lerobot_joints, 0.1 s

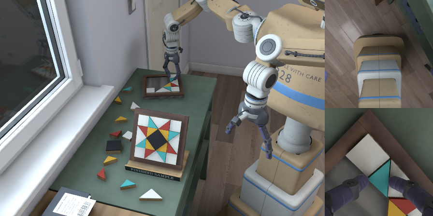R joints 69 115 -112 81 -49 14 -36, 21 -702 871, 0 0 -100, -11 99 0, 24, tips 0 -21 146, 0 20 146. L joints 122 -13 -107 81 -71 34 -85, 347 -11 1073, 0 0 -100, 0 -100 0, 126, tips 0 75 146, 0 -74 147. Torso joints 556. Base. Camera 985 342 1730, -52 -61 -60, -75 66 -3
{"right_j1.pos": 68.7, "right_j2.pos": 114.6, "right_j3.pos": -112.4, "right_j4.pos": 81.3, "right_j5.pos": -48.8, "right_j6.pos": 14.5, "right_j7.pos": -36.1, "right_grip.pos": 19, "right_thumb_x.pos": 0.0, "right_thumb_y.pos": -21.0, "right_thumb_z.pos": 146.4, "right_index_x.pos": 0.0, "right_index_y.pos": 19.9, "right_index_z.pos": 146.4, "left_j1.pos": 121.8, "left_j2.pos": -12.9, "left_j3.pos": -106.5, "left_j4.pos": 81.2, "left_j5.pos": -70.7, "left_j6.pos": 33.6, "left_j7.pos": -84.6, "left_grip.pos": 100, "left_thumb_x.pos": 0.0, "left_thumb_y.pos": 74.6, "left_thumb_z.pos": 146.0, "left_index_x.pos": 0.0, "left_index_y.pos": -74.0, "left_index_z.pos": 146.6, "t1.pos": 556.1, "forward.pos": 0.0, "left.pos": 0.0, "turn_left.pos": 0.0}

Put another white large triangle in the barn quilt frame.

{"right_j1.pos": 68.1, "right_j2.pos": 115.2, "right_j3.pos": -110.4, "right_j4.pos": 81.9, "right_j5.pos": -50.3, "right_j6.pos": 14.4, "right_j7.pos": -35.3, "right_grip.pos": 19, "right_thumb_x.pos": 0.0, "right_thumb_y.pos": -20.2, "right_thumb_z.pos": 146.2, "right_index_x.pos": 0.0, "right_index_y.pos": 19.8, "right_index_z.pos": 147.0, "left_j1.pos": 121.8, "left_j2.pos": -12.9, "left_j3.pos": -106.5, "left_j4.pos": 81.3, "left_j5.pos": -70.7, "left_j6.pos": 33.5, "left_j7.pos": -84.6, "left_grip.pos": 100, "left_thumb_x.pos": 0.0, "left_thumb_y.pos": 74.6, "left_thumb_z.pos": 146.0, "left_index_x.pos": 0.0, "left_index_y.pos": -74.0, "left_index_z.pos": 146.6, "t1.pos": 556.1, "forward.pos": 0.0, "left.pos": 0.0, "turn_left.pos": 0.0}
